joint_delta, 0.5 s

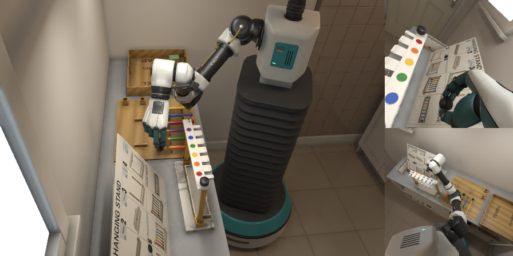R joints 42 29 106 35 -104 3, 549 -346 250, 4 1 -100, 99 13 4, 21, tips 15 29 124, 23 65 125, 6 65 125, -10 42 56, -22 42 51. Torso joints 345. Base. Camera 1276 -101 1016, -72 -15 -68, -25 97 6

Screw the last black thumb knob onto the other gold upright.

R739350174460495219485t500512497i499495499m500495498r499500501l500500500 B500500500
